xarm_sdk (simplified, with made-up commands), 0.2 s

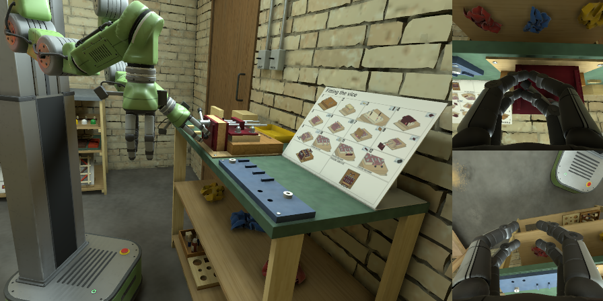R 466 -387 961, 0 1 -100, -35 94 1, 27, tips 18 -22 147, 18 22 147, -18 22 147, -18 -22 147. L 520 8 911, 69 38 -62, -48 88 0, 0, tips 18 8 145, 18 -5 146, -18 -14 147, -18 -4 142. Base. Camera 717 -942 1153, -11 95 -29, 99 14 8
right.set_servo_cartesian([466.3, -386.8, 961.2, 179.6, 0.0, -159.8])
right.set_gripper_position(183)
right.move_thumb(18.1, -21.6, 147.0)
right.move_index(18.4, 21.6, 146.6)
right.move_middle(-18.4, 21.7, 146.5)
right.move_ring(-18.4, -21.7, 147.0)
left.set_servo_cartesian([519.7, 8.3, 910.9, -179.9, 51.5, -151.2])
left.set_gripper_position(0)
left.move_thumb(18.5, 8.1, 145.3)
left.move_index(18.4, -4.9, 146.1)
left.move_middle(-18.4, -14.3, 147.2)
left.move_ring(-18.4, -3.8, 141.7)
base.move(0.0, 0.0, 0.0)

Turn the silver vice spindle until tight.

right.set_servo_cartesian([467.5, -386.1, 961.1, 179.6, -0.2, -159.8])
right.set_gripper_position(184)
right.move_index(18.4, 21.7, 146.5)
right.move_middle(-18.4, 22.1, 146.5)
right.move_ring(-18.4, -21.8, 147.1)
left.set_servo_cartesian([516.7, 14.6, 895.1, -180.4, 50.0, -151.7])
left.set_gripper_position(2)
left.move_thumb(18.5, 6.6, 144.9)
left.move_index(18.4, -1.4, 144.7)
left.move_middle(-18.4, -7.3, 144.3)
left.move_ring(-18.4, 2.7, 144.7)
base.move(0.0, 0.1, 0.0)
